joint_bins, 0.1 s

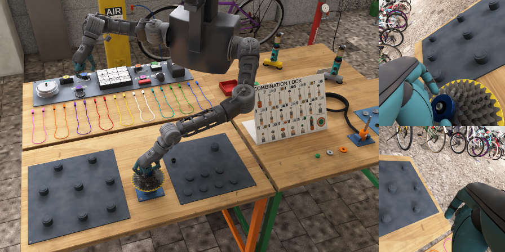R joints 73 86 -47 123 75 -90 49, 459 -399 383, -1 0 -100, 97 -26 -1, 38, tips 15 11 114, 15 83 114, 6 44 74, -10 40 66. L joints 80 17 -92 62 81 -44 4, 690 10 122, 1 0 -100, -74 68 -1, 28, tips 16 -17 107, 16 -76 108, 6 -45 64, -11 -42 57. Torso joints 383. Base. Camera 1618 552 1303, -71 -27 -65, -37 93 2

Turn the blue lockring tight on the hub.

128 128 128 128 128 129 128 100 128 128 128 128 128 128 128 128 128 128 128 128 120 125 141 132 91 110 171 73 128 128 128 128 128 128 128 128 129 128 128 129 129 128 128 128
